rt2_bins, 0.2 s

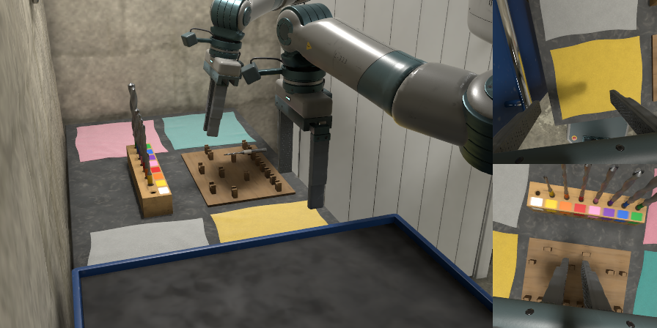R 686 -75 928, 19 5 -98, 25 -97 0, 24. L 531 263 954, 0 0 -100, 25 -97 0, 128. Camera 656 1120 1378, -4 -91 -41, -100 4 -1

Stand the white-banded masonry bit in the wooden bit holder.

0 118 113 127 121 154 128 208 128 128 128 128 128 128 0
